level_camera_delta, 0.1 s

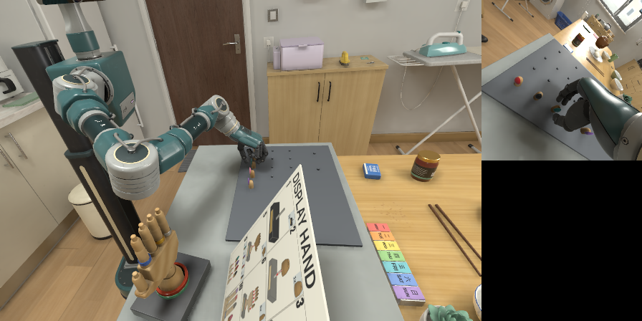R 0 470 706, 0 100 -1, 100 0 -4, 25, tips 15 27 124, 24 67 126, 7 67 125, -10 40 66, -22 39 59. Base. Camera 513, -5 55 83, 100 9 0

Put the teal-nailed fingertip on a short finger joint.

R500516500500500500500t500500500i500500500m500499500r500500500l500500500 B500500500
